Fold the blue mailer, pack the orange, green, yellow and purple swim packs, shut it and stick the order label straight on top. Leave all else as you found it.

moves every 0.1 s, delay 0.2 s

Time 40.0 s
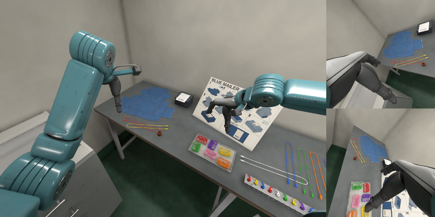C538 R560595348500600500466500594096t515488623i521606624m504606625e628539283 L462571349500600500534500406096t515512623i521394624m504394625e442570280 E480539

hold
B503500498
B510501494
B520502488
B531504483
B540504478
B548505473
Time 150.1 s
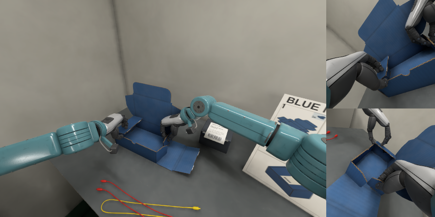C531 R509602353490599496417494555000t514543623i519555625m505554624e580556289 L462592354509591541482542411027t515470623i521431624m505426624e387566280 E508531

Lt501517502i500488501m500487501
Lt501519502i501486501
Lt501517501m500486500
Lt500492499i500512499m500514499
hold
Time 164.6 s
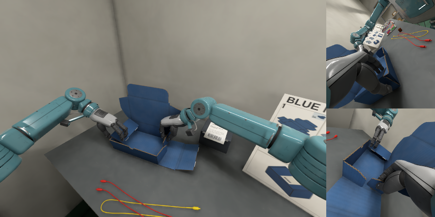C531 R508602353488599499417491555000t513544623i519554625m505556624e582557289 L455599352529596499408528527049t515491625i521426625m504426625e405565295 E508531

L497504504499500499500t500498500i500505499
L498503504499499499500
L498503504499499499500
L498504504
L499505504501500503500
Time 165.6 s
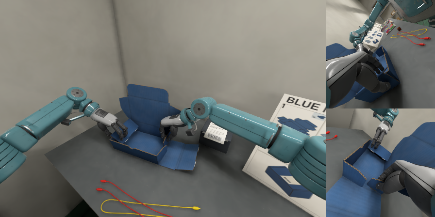C531 R508602353488599499417491555000t513544623i519554625m505556624e581557289 L455599354527596499408526528039t515482624i522429625m504427625e407564297 E508531

hold
Lt500496500i499506500m500505500
R500504500 Lm500505500
Lt500496499i499506499
Lt500495499i500507499m500505499
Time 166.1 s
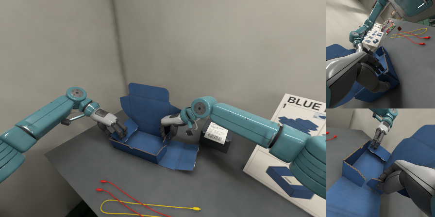C531 R508601353488599499417490555000t513543623i519554625m505556625e582557288 L455599354527596499408526528035t515481624i521432625m504430625e407564296 E508531

Lm500505499
hold
Lt501495500
L500501500500500501500i500504499
L500504500501500505500m500502500
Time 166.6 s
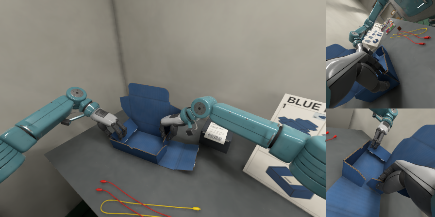C531 R508601353488599499417490555000t513543623i519554625m505556625e582557288 L455599354527596500408526528029t515479624i521436625m504434625e407564296 E508531

L501506501502501509500t500497499
L501506500503501510500t500499500i500502500
L502506500503500510500t500501500i500501500
L501506500503500510500
L502506500503500509500t500501500
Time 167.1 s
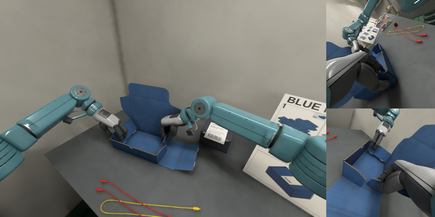C531 R508601353488599499417490555000t513543623i519554625m505556625e582557288 L455601354516599503405514529025t515477624i521438625m504436625e407563296 E508531

L501506500503500509500t500501500
L501506500502500509500
L500505500501500506500t500501500
Li500499500
hold
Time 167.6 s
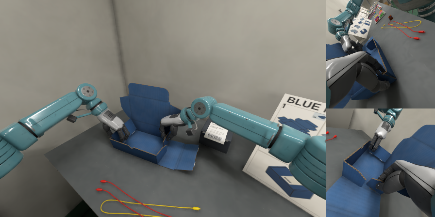C531 R508601353488599499417490555000t513543623i519554625m505556625e582557288 L455603354500600508404497529027t515479624i521438625m504435625e406562297 E508531

hold
L498503501t500498500i500502500
L497503502499500500500t500494499i500505499m501503499
L496503503
L497502502499501499500m500504499
L497502502i499505499
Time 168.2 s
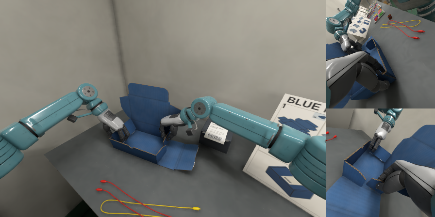C531 R508601353488599499417490555000t513543623i519554625m505556625e582557288 L455603354499600507405497530026t515477624i522437625m504435625e407562297 E508531

L496502502499500499500t501496500
L496501503498500500500t501495499i499506498m500505499
Lt501494499
L497502502499500499500t501492499i500508498m501507499
L496501502t501491498i500508498m501507498
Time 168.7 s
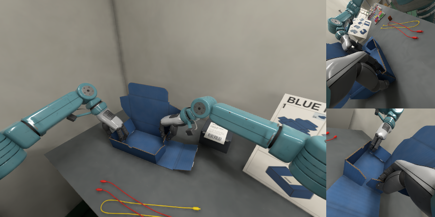C531 R508601353488599499417490555000t513543623i519554625m505556625e582557288 L454603355500600505405499531024t515476624i521438625m504435625e408562298 E508531

Lt501490499i500509498
Lt501490498i499510497m500508497
L498502501t501489498
Lt501488497i499511496
Lt502487497m500509497
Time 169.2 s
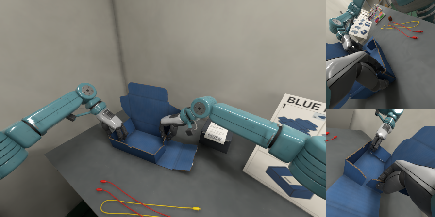C531 R507601353488599499417490555000t513544623i519554625m505556625e582557288 L453603355502600505405500531022t515475624i521438625m504436626e409562298 E508531

hold
Lt502485496i500512496m500509496
Rm500487493
Lt502483495i500513495m500510495
hold
Lt502482495i499514495
R501506500 L498503501t502481495i499515495m501511496
R500509500 L498505501t503480494i498515494
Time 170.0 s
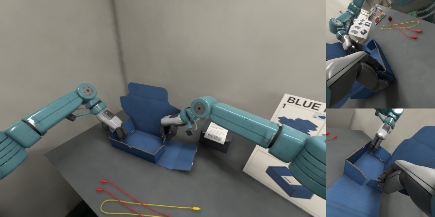C531 R508601353488599499417490555000t513544623i519554625m506556625e582557288 L453603355502600505405500531021t515474624i522439625m504436625e409562298 E508531

R500512500 L499508501t503479493i498516493m501511495
R500513500 L498511501t503478493m501511495
R500514500 L499513501t503477492i500516493
R500516500 L499515502
R500517500 L498516502t503474491i499517493
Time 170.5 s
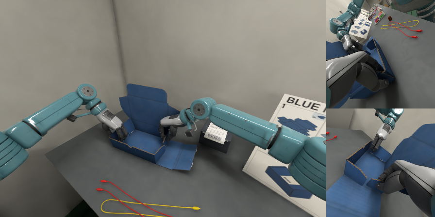C531 R507601353487599500417489555000t513544623i519554625m506556625e582558289 L453604356502600506405500531019t515473623i520441624m504438625e409562298 E508531

R500518500m499489495 L498517501
L498517501498500501500t503473491i499517493
R500519500 L499518502t504472490i500518492m500510496
R501519500
hold
